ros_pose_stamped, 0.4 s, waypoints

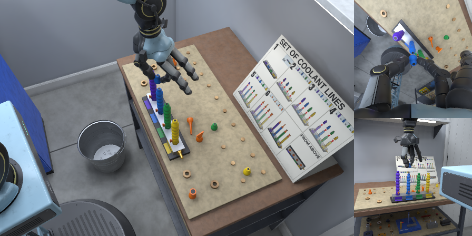R 590 119 250, 3 -4 -100, 56 -82 5, 17, tips 0 -21 176, 30 117 163, 0 19 178, -30 117 162. Base. Camera 298 -450 957, 30 47 -83, 84 -54 0
pose: {position: {x: 0.5904, y: 0.1194, z: 0.2504}, orientation: {x: 0.955, y: 0.296, z: 0.011, w: 0.023}}
gripper: {position: 0.0174}
thumb: {thumb_x: 0.0000, thumb_y: -0.0212, thumb_z: 0.1759}
index: {index_x: 0.0303, index_y: 0.1171, index_z: 0.1628}
middle: {middle_x: 0.0000, middle_y: 0.0194, middle_z: 0.1784}
ring: {ring_x: -0.0303, ring_y: 0.1172, ring_z: 0.1625}
base: {forward: 0.0000, left: 0.0000, turn_left: 0.000}

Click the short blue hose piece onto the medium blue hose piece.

pose: {position: {x: 0.5921, y: 0.1186, z: 0.2329}, orientation: {x: 0.955, y: 0.295, z: 0.010, w: 0.022}}
gripper: {position: 0.0027}
thumb: {thumb_x: 0.0000, thumb_y: -0.0159, thumb_z: 0.1744}
index: {index_x: 0.0303, index_y: 0.1171, index_z: 0.1627}
middle: {middle_x: 0.0000, middle_y: 0.0104, middle_z: 0.1753}
ring: {ring_x: -0.0303, ring_y: 0.1172, ring_z: 0.1624}
base: {forward: 0.0003, left: 0.0001, turn_left: 0.001}
